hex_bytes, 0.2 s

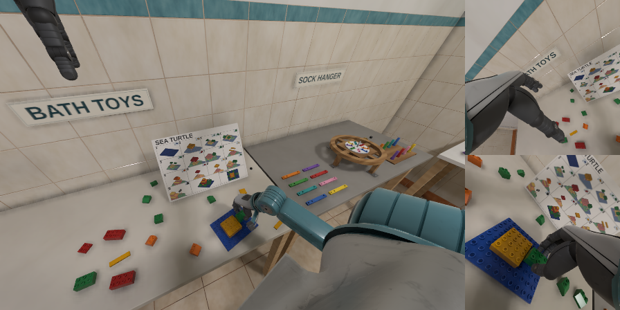R 41 591 356, 0 100 0, -63 0 77, 25, tips 15 28 124, 23 68 125, 6 68 125. L -246 36 266, 0 100 0, 63 0 -77, 96, tips 15 12 123, 21 -106 124, 4 -106 125. Base. Camera 634, 0 62 79, 100 0 0

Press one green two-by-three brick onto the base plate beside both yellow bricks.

8077FD858800800800E48800800800800800800800800800800800800800800800000800800800800800800800800800800800800
